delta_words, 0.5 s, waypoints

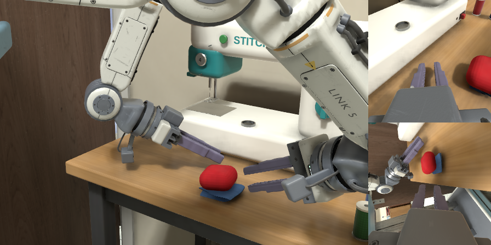R 109 308 627, -54 47 70, 28 88 -38, 15. L 64 359 834, 85 50 15, 18 0 -98, 16. Camera 1148, 0 33 94, 100 -1 0

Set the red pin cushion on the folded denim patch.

R right 5 up 8 near 10 tipaway 0 open 41 L left 14 up 4 cw 12 open 24
